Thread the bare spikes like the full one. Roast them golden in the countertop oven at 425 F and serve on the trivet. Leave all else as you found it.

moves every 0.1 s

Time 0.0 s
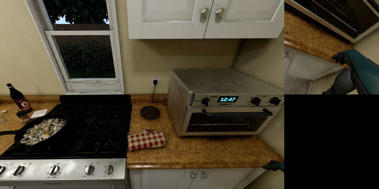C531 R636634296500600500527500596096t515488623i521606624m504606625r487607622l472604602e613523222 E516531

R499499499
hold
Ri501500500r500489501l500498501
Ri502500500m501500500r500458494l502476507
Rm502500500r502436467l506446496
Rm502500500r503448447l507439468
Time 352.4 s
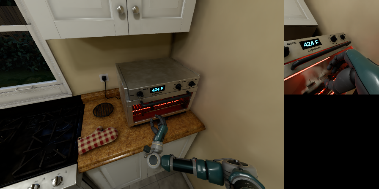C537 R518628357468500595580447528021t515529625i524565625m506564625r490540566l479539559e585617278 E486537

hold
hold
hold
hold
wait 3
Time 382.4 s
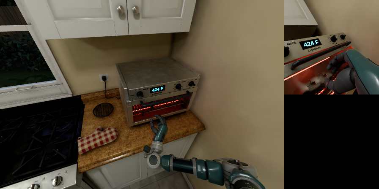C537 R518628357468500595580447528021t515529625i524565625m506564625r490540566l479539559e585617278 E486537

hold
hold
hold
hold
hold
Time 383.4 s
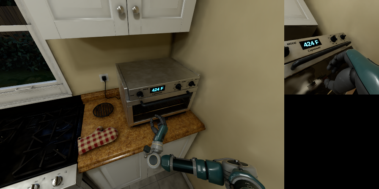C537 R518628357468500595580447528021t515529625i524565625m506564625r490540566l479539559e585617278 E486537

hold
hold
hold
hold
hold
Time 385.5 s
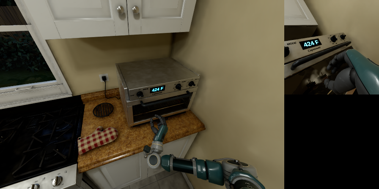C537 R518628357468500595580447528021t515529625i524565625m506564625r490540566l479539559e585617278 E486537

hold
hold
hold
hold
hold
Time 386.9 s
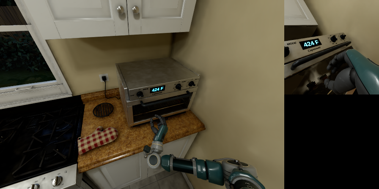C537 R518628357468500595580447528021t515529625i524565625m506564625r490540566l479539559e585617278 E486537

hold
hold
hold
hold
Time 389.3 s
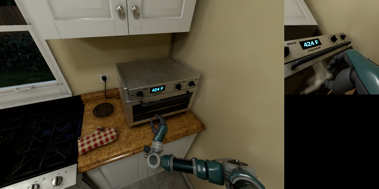C537 R518628357468500595580447528021t515529625i524565625m506564625r490540566l479539559e585617278 E486537

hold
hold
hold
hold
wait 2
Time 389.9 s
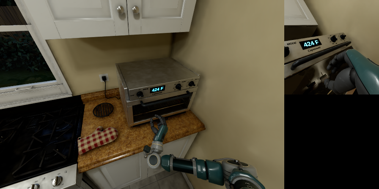C537 R518628357468500595580447528021t515529625i524565625m506564625r490540566l479539559e585617278 E486537

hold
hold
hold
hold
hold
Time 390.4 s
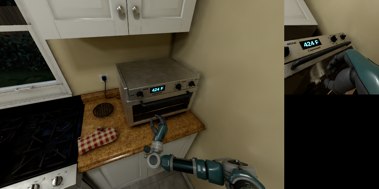C537 R518628357468500595580447528021t515529625i524565625m506564625r490540566l479539559e585617278 E486537

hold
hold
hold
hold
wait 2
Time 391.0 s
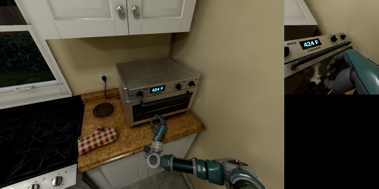C537 R518628357468500595580447528021t515529625i524565625m506564625r490540566l479539559e585617278 E486537

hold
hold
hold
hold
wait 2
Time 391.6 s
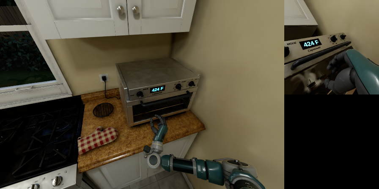C537 R518628357468500595580447528021t515529625i524565625m506564625r490540566l479539559e585617278 E486537

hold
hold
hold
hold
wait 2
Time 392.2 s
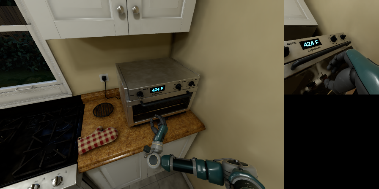C537 R518628357468500595580447528021t515529625i524565625m506564625r490540566l479539559e585617278 E486537

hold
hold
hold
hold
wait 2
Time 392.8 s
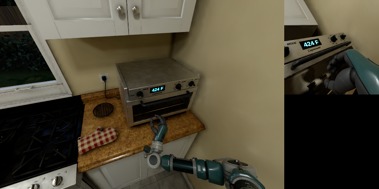C537 R518628357468500595580447528021t515529625i524565625m506564625r490540566l479539559e585617278 E486537

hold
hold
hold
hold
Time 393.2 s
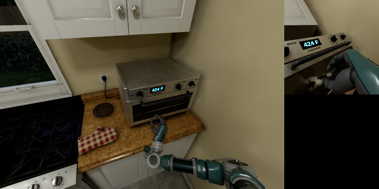C537 R518628357468500595580447528021t515529625i524565625m506564625r490540566l479539559e585617278 E486537

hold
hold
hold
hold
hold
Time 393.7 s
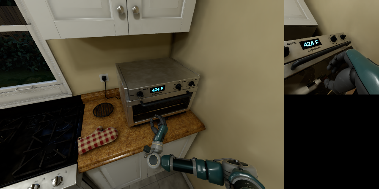C537 R518628357468500595580447528021t515529625i524565625m506564625r490540566l479539559e585617278 E486537

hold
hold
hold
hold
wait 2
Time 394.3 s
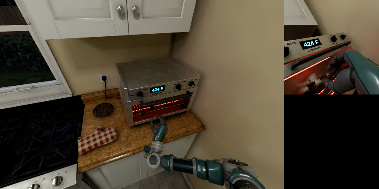C537 R518628357468500595580447528021t515529625i524565625m506564625r490540566l479539559e585617278 E486537

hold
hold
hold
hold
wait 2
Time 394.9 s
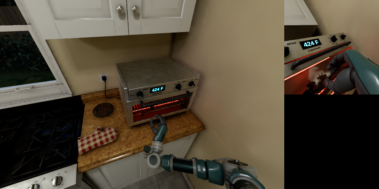C537 R518628357468500595580447528021t515529625i524565625m506564625r490540566l479539559e585617278 E486537

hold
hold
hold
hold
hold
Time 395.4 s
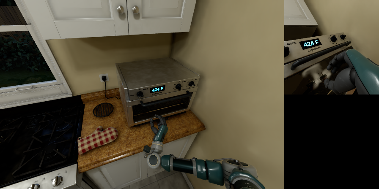C537 R518628357468500595580447528021t515529625i524565625m506564625r490540566l479539559e585617278 E486537

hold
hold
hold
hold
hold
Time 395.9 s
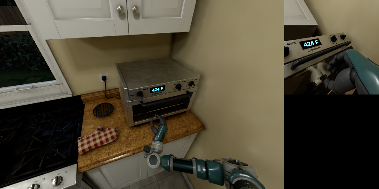C537 R518628357468500595580447528021t515529625i524565625m506564625r490540566l479539559e585617278 E486537

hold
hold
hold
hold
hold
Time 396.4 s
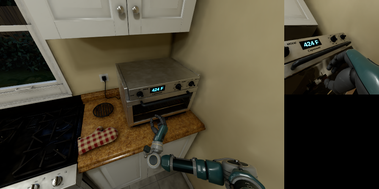C537 R518628357468500595580447528021t515529625i524565625m506564625r490540566l479539559e585617278 E486537

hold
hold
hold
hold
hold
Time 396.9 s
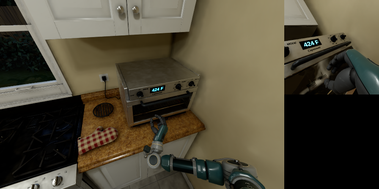C537 R518628357468500595580447528021t515529625i524565625m506564625r490540566l479539559e585617278 E486537

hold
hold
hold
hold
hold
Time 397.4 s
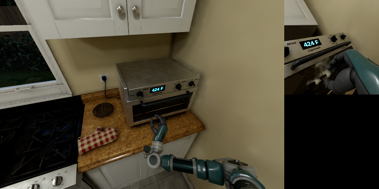C537 R518628357468500595580447528021t515529625i524565625m506564625r490540566l479539559e585617278 E486537

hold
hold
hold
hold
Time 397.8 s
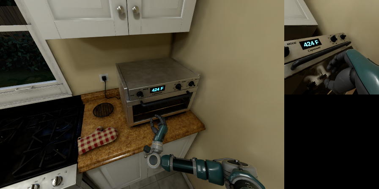C537 R518628357468500595580447528021t515529625i524565625m506564625r490540566l479539559e585617278 E486537

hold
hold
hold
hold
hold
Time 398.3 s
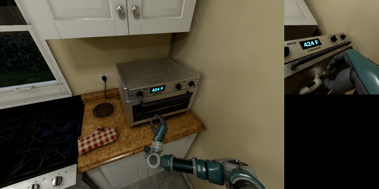C537 R518628357468500595580447528021t515529625i524565625m506564625r490540566l479539559e585617278 E486537

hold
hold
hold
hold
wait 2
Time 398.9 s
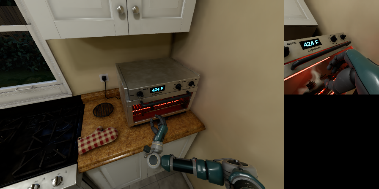C537 R518628357468500595580447528021t515529625i524565625m506564625r490540566l479539559e585617278 E486537

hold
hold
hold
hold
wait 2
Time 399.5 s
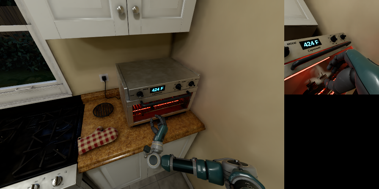C537 R518628357468500595580447528021t515529625i524565625m506564625r490540566l479539559e585617278 E486537

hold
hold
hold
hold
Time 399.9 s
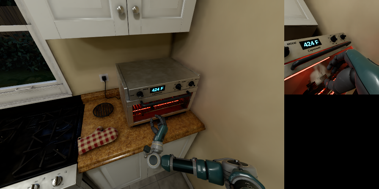C537 R518628357468500595580447528021t515529625i524565625m506564625r490540566l479539559e585617278 E486537

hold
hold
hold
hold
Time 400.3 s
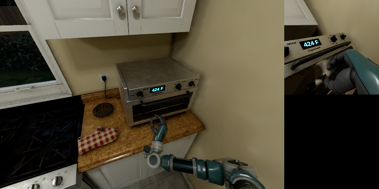C537 R518628357468500595580447528021t515529625i524565625m506564625r490540566l479539559e585617278 E486537

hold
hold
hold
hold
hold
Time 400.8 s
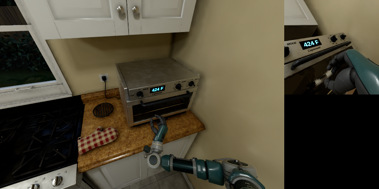C537 R518628357468500595580447528021t515529625i524565625m506564625r490540566l479539559e585617278 E486537

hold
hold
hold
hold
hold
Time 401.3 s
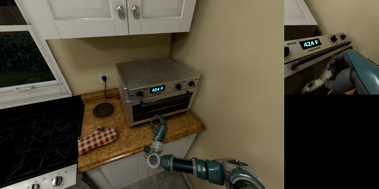C537 R518628357468500595580447528021t515529625i524565625m506564625r490540566l479539559e585617278 E486537

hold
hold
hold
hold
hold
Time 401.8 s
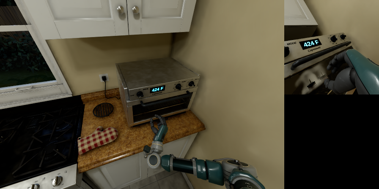C537 R518628357468500595580447528021t515529625i524565625m506564625r490540566l479539559e585617278 E486537

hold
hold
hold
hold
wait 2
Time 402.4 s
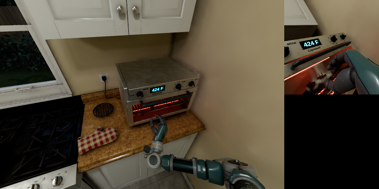C537 R518628357468500595580447528021t515529625i524565625m506564625r490540566l479539559e585617278 E486537

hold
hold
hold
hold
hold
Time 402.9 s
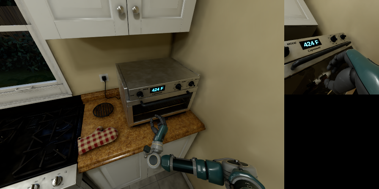C537 R518628357468500595580447528021t515529625i524565625m506564625r490540566l479539559e585617278 E486537

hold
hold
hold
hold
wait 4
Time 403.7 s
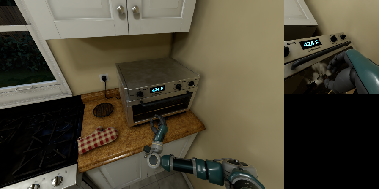C537 R518628357468500595580447528021t515529625i524565625m506564625r490540566l479539559e585617278 E486537

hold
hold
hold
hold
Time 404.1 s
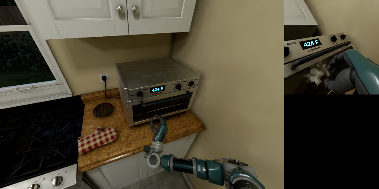C537 R518628357468500595580447528021t515529625i524565625m506564625r490540566l479539559e585617278 E486537

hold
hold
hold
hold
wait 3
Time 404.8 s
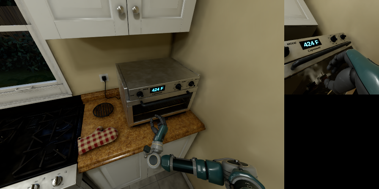C537 R518628357468500595580447528021t515529625i524565625m506564625r490540566l479539559e585617278 E486537

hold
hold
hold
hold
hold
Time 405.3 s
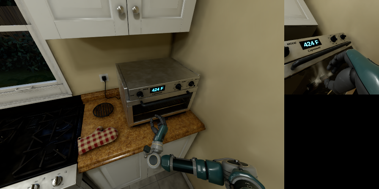C537 R518628357468500595580447528021t515529625i524565625m506564625r490540566l479539559e585617278 E486537

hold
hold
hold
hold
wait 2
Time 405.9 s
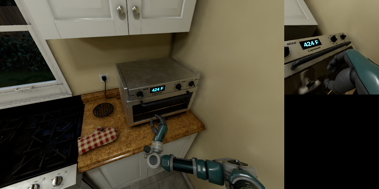C537 R518628357468500595580447528021t515529625i524565625m506564625r490540566l479539559e585617278 E486537

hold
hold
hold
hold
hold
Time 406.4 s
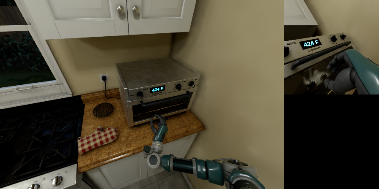C537 R518628357468500595580447528021t515529625i524565625m506564625r490540566l479539559e585617278 E486537

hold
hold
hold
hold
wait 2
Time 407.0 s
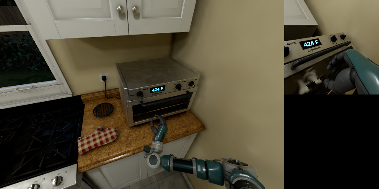C537 R518628357468500595580447528021t515529625i524565625m506564625r490540566l479539559e585617278 E486537

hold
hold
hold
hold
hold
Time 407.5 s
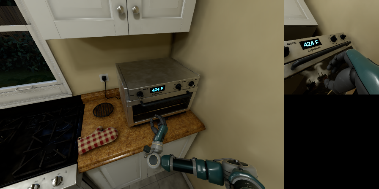C537 R518628357468500595580447528021t515529625i524565625m506564625r490540566l479539559e585617278 E486537

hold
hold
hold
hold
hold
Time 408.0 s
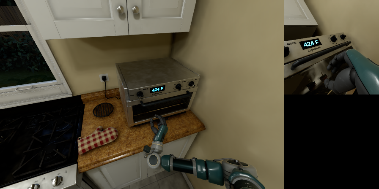C537 R518628357468500595580447528021t515529625i524565625m506564625r490540566l479539559e585617278 E486537

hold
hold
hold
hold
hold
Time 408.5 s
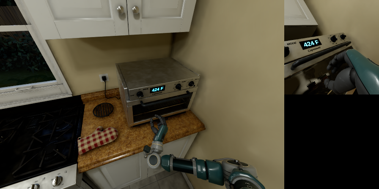C537 R518628357468500595580447528021t515529625i524565625m506564625r490540566l479539559e585617278 E486537

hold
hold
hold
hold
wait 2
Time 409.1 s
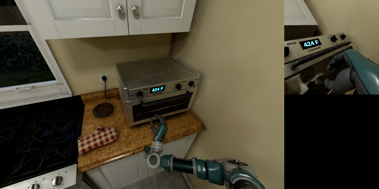C537 R518628357468500595580447528021t515529625i524565625m506564625r490540566l479539559e585617278 E486537

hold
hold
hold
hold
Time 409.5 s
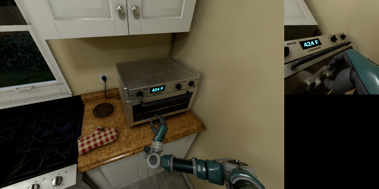C537 R518628357468500595580447528021t515529625i524565625m506564625r490540566l479539559e585617278 E486537

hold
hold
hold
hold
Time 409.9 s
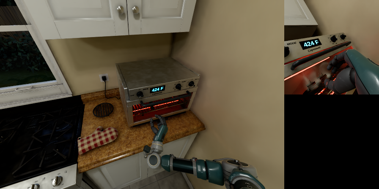C537 R518628357468500595580447528021t515529625i524565625m506564625r490540566l479539559e585617278 E486537

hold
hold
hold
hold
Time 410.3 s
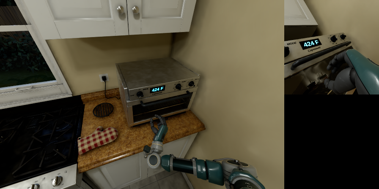C537 R518628357468500595580447528021t515529625i524565625m506564625r490540566l479539559e585617278 E486537

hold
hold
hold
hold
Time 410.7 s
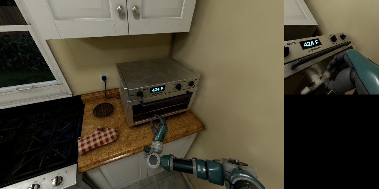C537 R518628357468500595580447528021t515529625i524565625m506564625r490540566l479539559e585617278 E486537

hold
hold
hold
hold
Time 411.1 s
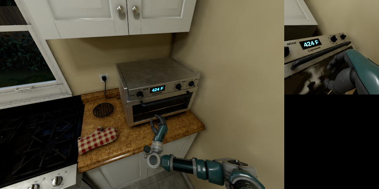C537 R518628357468500595580447528021t515529625i524565625m506564625r490540566l479539559e585617278 E486537

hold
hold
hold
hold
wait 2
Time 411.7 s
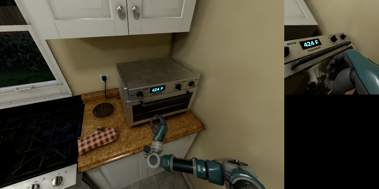C537 R518628357468500595580447528021t515529625i524565625m506564625r490540566l479539559e585617278 E486537

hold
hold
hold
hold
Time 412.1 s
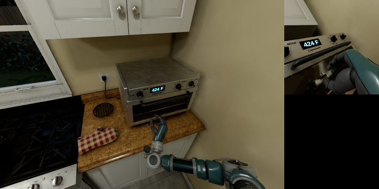C537 R518628357468500595580447528021t515529625i524565625m506564625r490540566l479539559e585617278 E486537

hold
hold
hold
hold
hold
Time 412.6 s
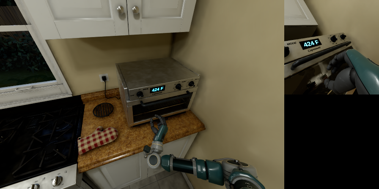C537 R518628357468500595580447528021t515529625i524565625m506564625r490540566l479539559e585617278 E486537

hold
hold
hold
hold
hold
